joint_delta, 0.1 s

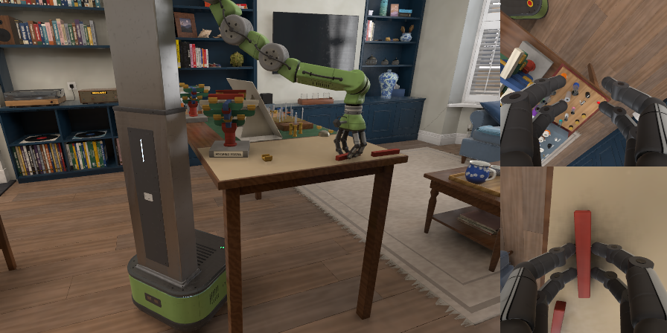R joints 80 29 16 35 151 95 9, 172 -708 838, 0 0 -100, 46 89 0, 18, tips 18 -17 147, 18 17 147, -18 17 147, -18 -17 147. L joints 43 36 67 12 117 152 -19, 483 571 1200, 0 0 -100, 4 100 0, 43, tips 18 30 147, 18 -30 147, -18 -29 147, -18 29 147. Torso joints 837. Base. Camera -934 -906 1158, 82 46 -33, 49 -87 -1

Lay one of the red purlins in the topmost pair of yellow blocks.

R500500500500500500500483t500504499i500493498m500493498r500507498 L500500500500500500500501t500501500i500500500m500500500r500500500 B500500500
